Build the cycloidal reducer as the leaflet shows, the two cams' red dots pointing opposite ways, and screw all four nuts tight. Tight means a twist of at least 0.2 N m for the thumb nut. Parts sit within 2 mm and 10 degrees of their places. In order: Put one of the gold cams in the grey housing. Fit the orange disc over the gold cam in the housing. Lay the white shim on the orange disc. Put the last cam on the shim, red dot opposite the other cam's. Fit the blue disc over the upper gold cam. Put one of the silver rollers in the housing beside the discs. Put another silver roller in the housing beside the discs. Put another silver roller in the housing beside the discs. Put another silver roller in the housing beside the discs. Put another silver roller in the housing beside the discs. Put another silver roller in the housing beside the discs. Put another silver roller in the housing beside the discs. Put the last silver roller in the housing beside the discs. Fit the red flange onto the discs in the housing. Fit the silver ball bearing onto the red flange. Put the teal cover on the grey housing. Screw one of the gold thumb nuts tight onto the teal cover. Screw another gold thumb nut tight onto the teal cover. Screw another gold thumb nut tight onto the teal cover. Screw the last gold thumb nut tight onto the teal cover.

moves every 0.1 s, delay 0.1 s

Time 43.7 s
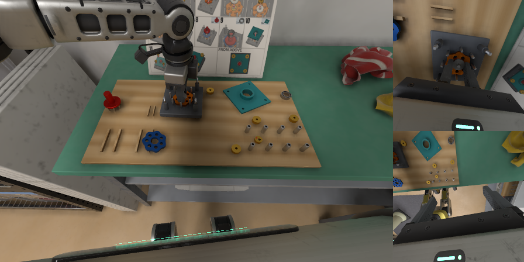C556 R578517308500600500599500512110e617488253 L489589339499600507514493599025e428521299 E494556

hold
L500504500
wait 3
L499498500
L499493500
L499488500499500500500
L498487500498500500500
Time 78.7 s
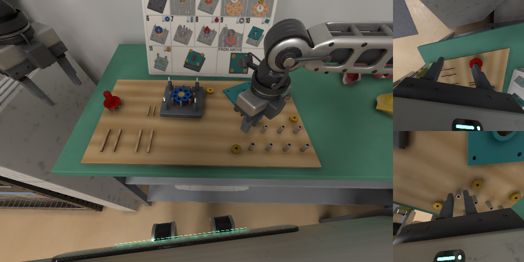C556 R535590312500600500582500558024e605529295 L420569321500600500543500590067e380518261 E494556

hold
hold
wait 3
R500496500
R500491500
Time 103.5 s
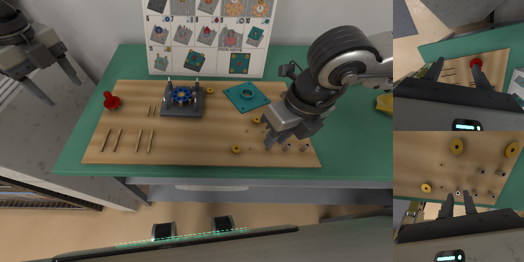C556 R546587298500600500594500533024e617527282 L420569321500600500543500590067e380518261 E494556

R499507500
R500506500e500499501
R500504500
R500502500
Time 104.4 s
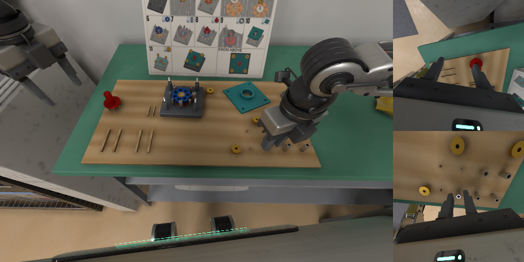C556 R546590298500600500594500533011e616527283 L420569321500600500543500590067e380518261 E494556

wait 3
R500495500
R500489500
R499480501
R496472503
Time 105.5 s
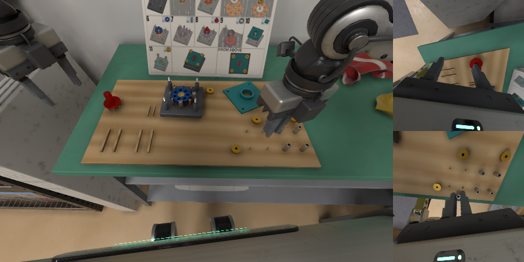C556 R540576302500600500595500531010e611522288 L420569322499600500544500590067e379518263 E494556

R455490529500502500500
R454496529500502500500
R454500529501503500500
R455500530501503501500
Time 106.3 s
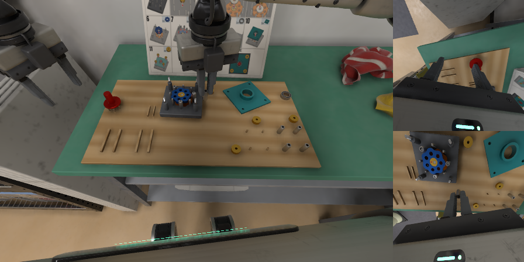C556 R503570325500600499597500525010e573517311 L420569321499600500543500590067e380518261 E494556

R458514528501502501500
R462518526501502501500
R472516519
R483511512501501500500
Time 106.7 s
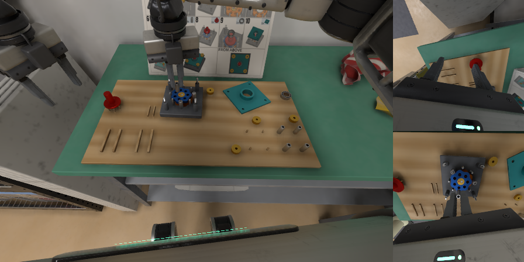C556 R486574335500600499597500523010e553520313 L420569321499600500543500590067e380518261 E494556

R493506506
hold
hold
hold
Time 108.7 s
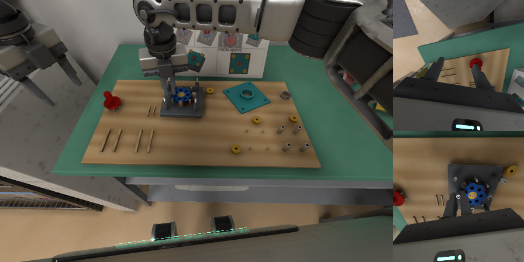C556 R480586340500600500598500522010e547526313 L420569321500600500543500590067e380518261 E494556

R500501500500500500515
R500501500500500500505
hold
hold
hold
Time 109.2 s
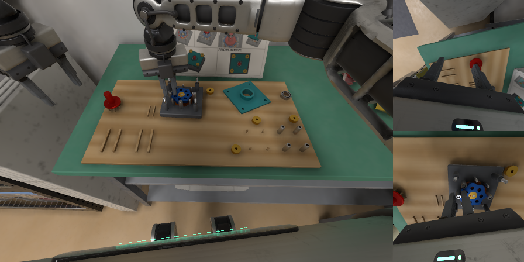C556 R480586340500600500598500522015e547526313 L420569321500600500543500590067e380518261 E494556

hold
R500492500
R501484500
R506478498500501500500
R513478495500502500500
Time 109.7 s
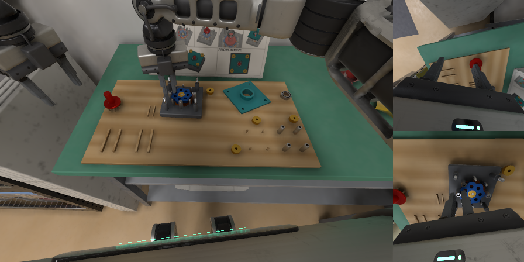C556 R480583340500600500598500522015e547524313 L420569321500600500543500590067e380518261 E494556

R526485490500504500500
R537494486500505500509e542493499
R546499484499506500500e549494496
R549500482499507500500
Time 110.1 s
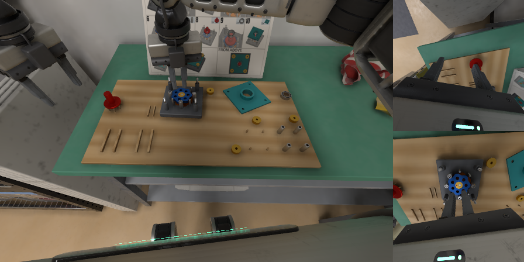C556 R490576336500600500599500517024e559520313 L420569321500600500543500590067e380518261 E494556

R551501481499508500500
R551501481500508500500
R551501481500507499500
R551502481499507499500
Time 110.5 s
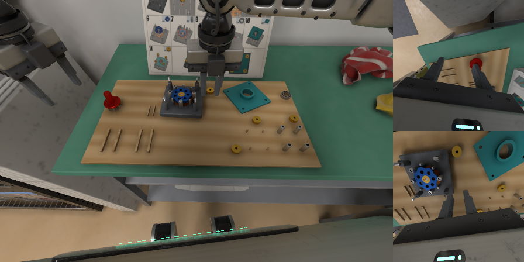C556 R511576328499600500600501506024e581519309 L420569321500600500543500590067e380518261 E494556

R551505481499507500500
R551508481499507500500
R551512481499507499500
R550515482500508499500e541506461
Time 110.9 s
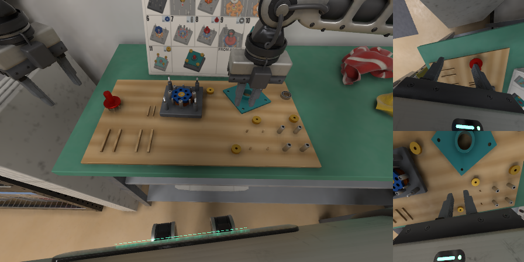C556 R533578321499600500600501496024e602521297 L420569321500600500543500590067e380518261 E494556

R547516482500507499500e536506460
R542514484500506500500e528506462
R531510489499504500500
R519506493499503500500
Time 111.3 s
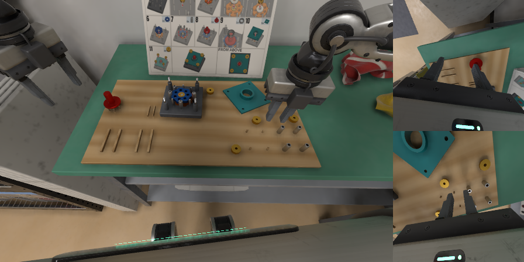C556 R553584313500600500599500485024e617524281 L420569321500600500543500590067e380518261 E494556

R508503497
R502501499
hold
R500500500
hold
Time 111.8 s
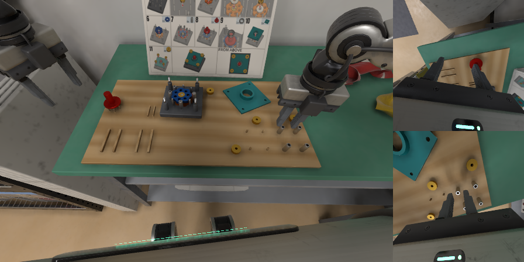C556 R558586312499600500598500483024e620525276 L420569321500600500543500590067e380518261 E494556

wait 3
R500504501
R499507501500501500500
R499508500
R500507500
R500506500
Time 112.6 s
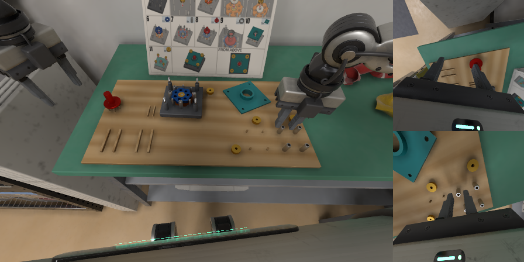C556 R558588312500600500598500482024e620526276 L420569321500600500543500590067e380518261 E494556

R500504500
R500502500
hold
hold
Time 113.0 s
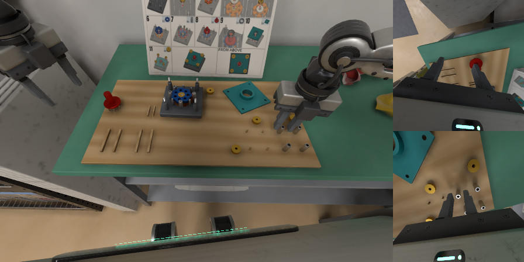C556 R558590312500600500598500482024e620526276 L420569321500600500543500590067e380518261 E494556

R500500500500500500476
hold
hold
hold
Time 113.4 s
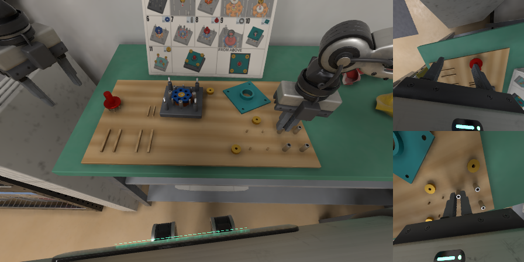C556 R558590312500600500598500482011e620526276 L420569321500600500543500590067e380518261 E494556

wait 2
R500495500
R499488500
R498478501
R496470503
R486465508500501500500
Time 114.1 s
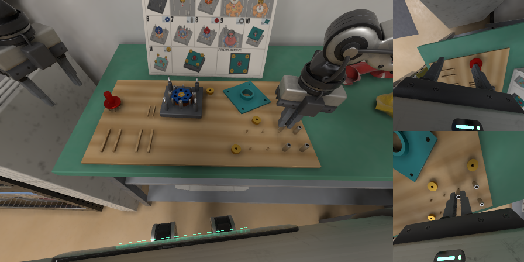C556 R557585312500600500598500482011e620525276 L420569321500600500543500590067e380518261 E494556

R475466514
R463474520500502499500
R455484525500503500500e462485542
R450492527500503500500
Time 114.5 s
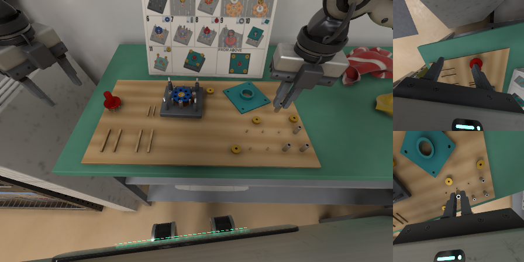C556 R548572317500600500598500480011e613520287 L420569321499600500543500590067e380518261 E494556

R450497528500503500500
R450500527501503501500
R450501528501503501500
R449503528501503501500
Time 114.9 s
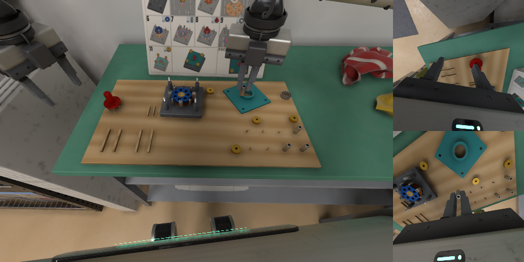C556 R526569329500600499597500476011e593516303 L420569321499600500543500590067e380518261 E494556

R449507528
R453513526500502500500
R459519524500503500500
R470518518
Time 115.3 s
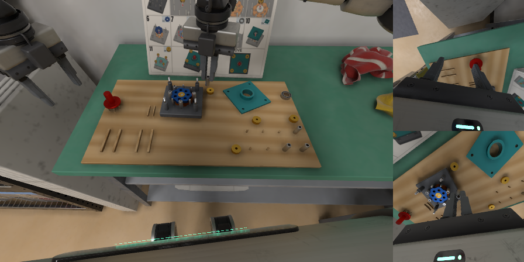C556 R505572340500600499596499472011e571518312 L420569321499600500543500590067e380518261 E494556

R481513511501501501500
R492507506
hold
hold
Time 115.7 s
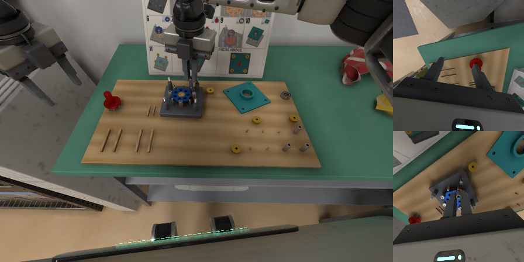C556 R496577345500600499595500470011e560521313 L420569321499600500543500590067e380518261 E494556

hold
hold
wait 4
R500502501500501500500
R500504501
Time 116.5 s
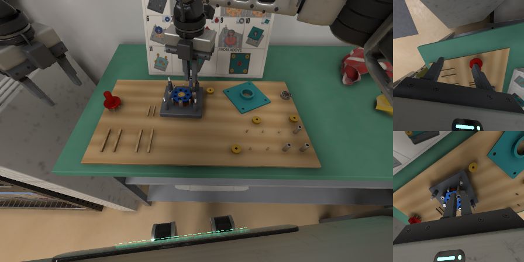C556 R496578345499600499595500470011e560521313 L420569321500600500543500590067e380518261 E494556

R500507500
R500509500
R500511500
R499512500
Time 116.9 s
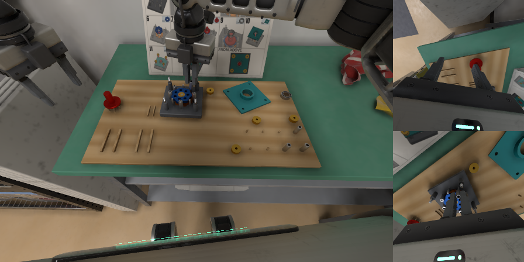C556 R496581345499600499595500469011e560522313 L420569321500600500543500590067e380518261 E494556

R499511500e499501500
R500508500
R500505500
hold
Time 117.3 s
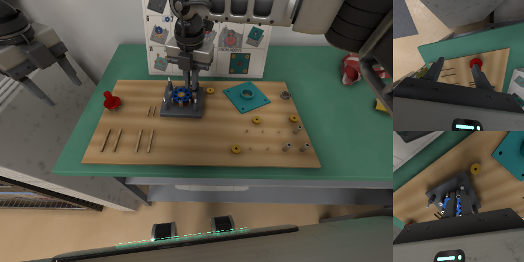C556 R495585345500600500595500469011e560523314 L420569321500600500543500590067e380518261 E494556

R500501500
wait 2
R500500500500500500514
R500500500500500500504
hold
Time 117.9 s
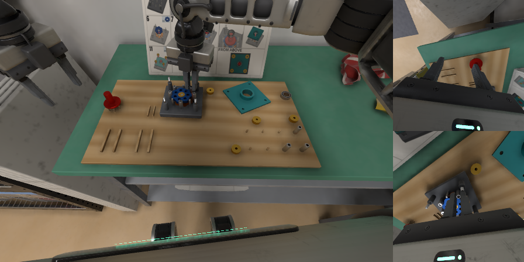C556 R495585345499600499595500469016e560524314 L420569321500600500543500590067e380518261 E494556

hold
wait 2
R500494500
R501488499
R505486496
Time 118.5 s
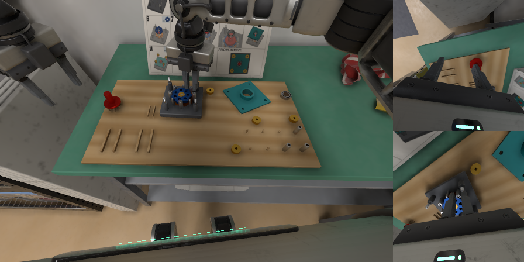C556 R495585345499600499595500469015e560523314 L420569321500600500543500590067e380518261 E494556

R510490492
R520495485
R530499477500500500509
R537502472
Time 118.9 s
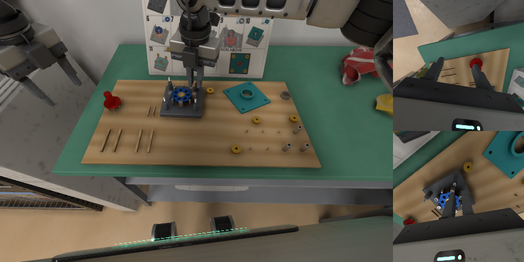C556 R500580342499600500595501469015e566521313 L420569321500600500543500590067e380518261 E494556

R539504470
R540505469
R540505469
R541504468
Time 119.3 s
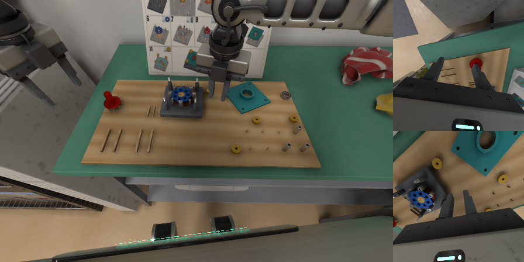C556 R514581331499600500595501469024e585521307 L420569321500600500543500590067e380518261 E494556

R541504468
R541505469
R540505469
R540505468
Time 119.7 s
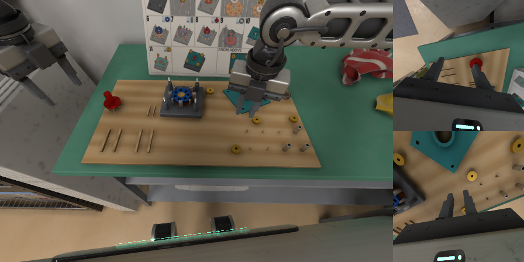C556 R534583317499600500595501469024e603522296 L420569321500600500543500590067e380518261 E494556

R540504469500500499500
R538504471
R533504474
R524503481
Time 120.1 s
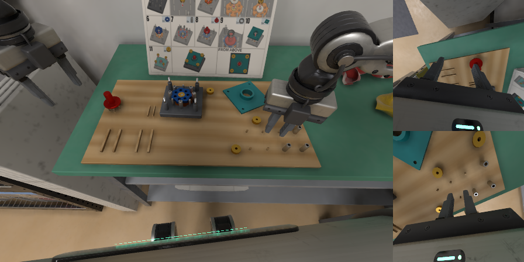C556 R549585305499600501595501469024e619525279 L420569321500600500543500590067e380518261 E494556

R515502488
R507501494
hold
hold
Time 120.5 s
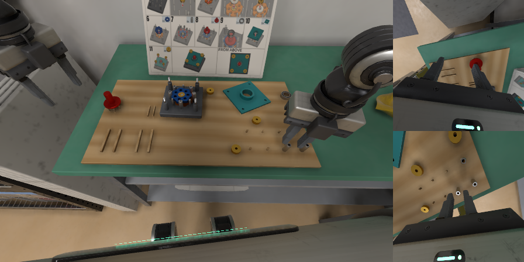C556 R558586298500600500595501469024e624526269 L420569321500600500543500590067e380518261 E494556

hold
hold
hold
R501500501
hold
